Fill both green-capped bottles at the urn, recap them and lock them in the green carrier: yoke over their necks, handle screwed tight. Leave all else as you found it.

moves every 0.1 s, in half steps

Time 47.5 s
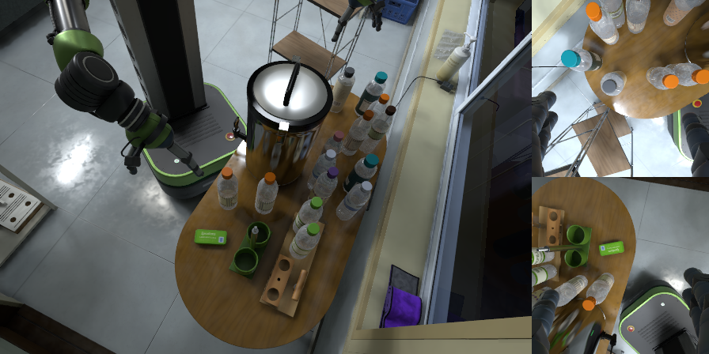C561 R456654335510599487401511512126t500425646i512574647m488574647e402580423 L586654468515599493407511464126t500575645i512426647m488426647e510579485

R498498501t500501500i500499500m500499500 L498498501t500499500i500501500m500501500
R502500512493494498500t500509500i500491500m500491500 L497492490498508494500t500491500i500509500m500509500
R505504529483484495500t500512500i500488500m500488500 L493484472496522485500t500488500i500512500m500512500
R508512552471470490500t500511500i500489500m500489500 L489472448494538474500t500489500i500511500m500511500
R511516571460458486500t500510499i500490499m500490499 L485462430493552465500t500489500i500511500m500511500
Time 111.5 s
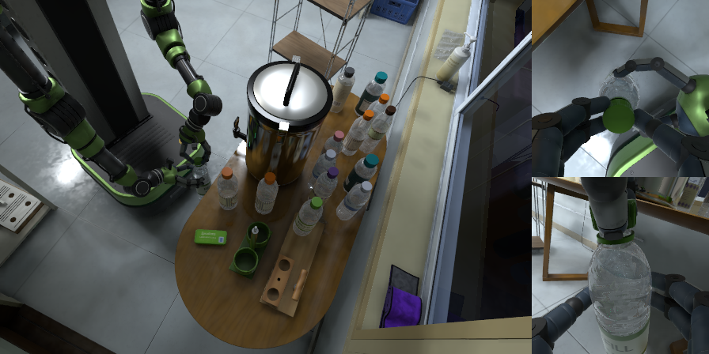C561 R458773395598518510516465408050t500467645i512534646m488534647e371680390 L457754401510593465401508491021t500519644i512481646m488482645e423678494

L498500504515628455500
L498500504515628455500
L498502504515628455500
L500502503517628453500
L500500503517628453500
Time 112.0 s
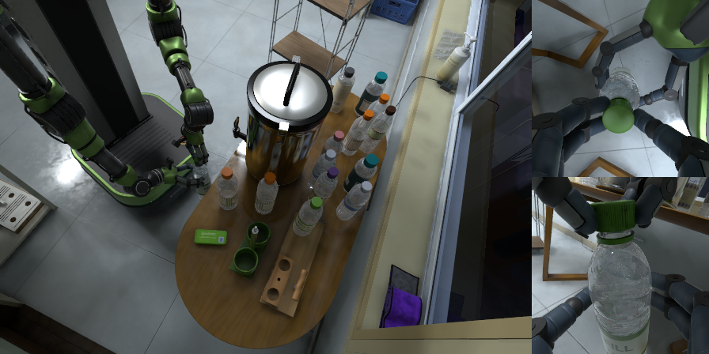C561 R458773395598518510516465408050t500467645i512534646m488534647e371680390 L457754402509593465443534574021t500519644i512481646m488482645e429680487

L500500503517628453500
L500500503514628453500
L501500502514628453500
L501500502514626453500
L501500502514626453500
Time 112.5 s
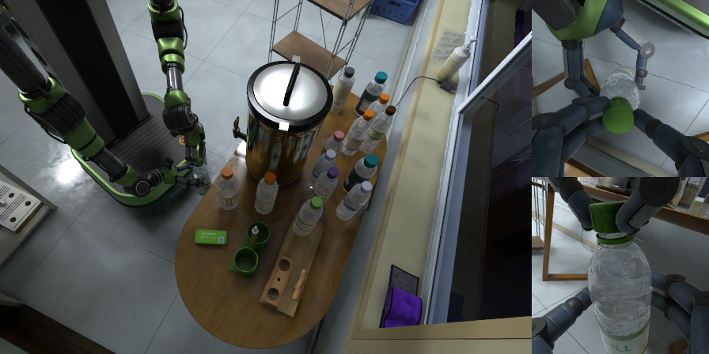C561 R458773395598518510516465408050t500467645i512534646m488534647e371680390 L457754402508593465529531591021t500519644i512481646m488481645e431680488

L501500502513626452500
L501500502513628452500
L501498502513628452500
L501498502513626452500
L500498500511626453500
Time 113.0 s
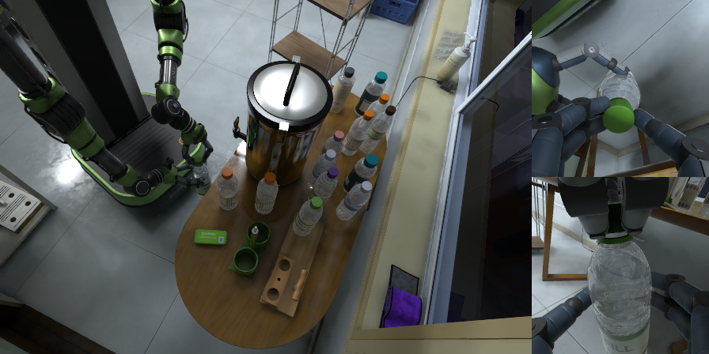C561 R458773395598518510516465408050t500467645i512534646m488534647e371680390 L458754401509594466598497519021t500519644i512481646m488481645e432678498

L498498501510612458500
L498498501506574472500
hold
hold
hold
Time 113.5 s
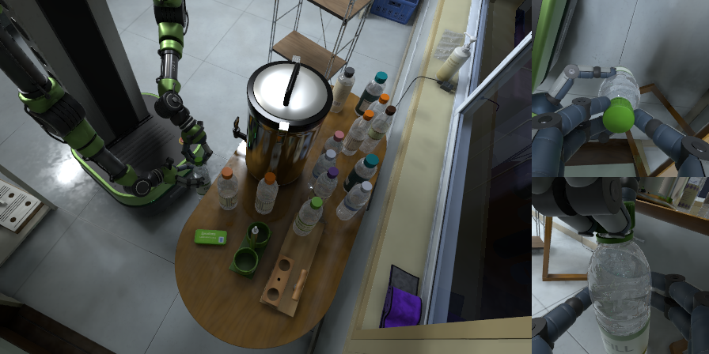C561 R458773395598518510516465408050t500467645i512534646m488534647e371680390 L458754401509594466596482477021t500520644i512481646m488482645e431676505

hold
hold
hold
hold
hold
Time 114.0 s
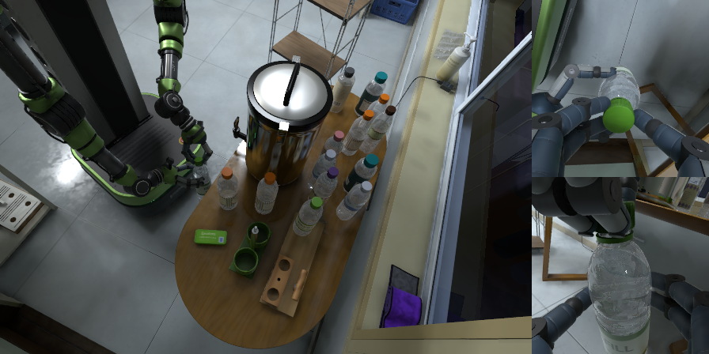C561 R458773395598518510516465408050t500467645i512534646m488534647e371680390 L458754401509594466596482477021t500520644i512481646m488482645e431676506

hold
hold
hold
Li500519493
Lt500488496i500509497m500509497
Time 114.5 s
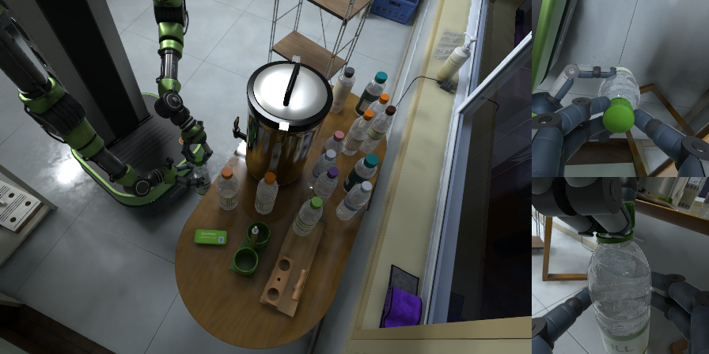C561 R458773395598518510516465408050t500467645i512534646m488534647e371680390 L458754401509594466596482478021t500520644i512481646m488482645e431676506

Lt500501500i500500501m500500501
Lt500502500i500499500m500498500
L498500501t500502500i500497500m500497500
hold
Lt500499500i500499500m500500499
